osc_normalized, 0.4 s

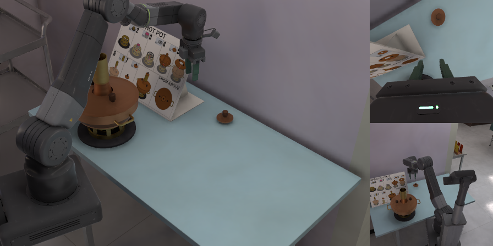R 647 219 225, -1 0 -100, 0 -100 0, 42. Base. Camera -101 -1224 1262, 35 71 -61, 89 -45 0

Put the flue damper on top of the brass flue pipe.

[0.412, -0.137, -0.395, 0.000, 0.000, 0.000, 0.24, 0.000, 0.000, 0.000]
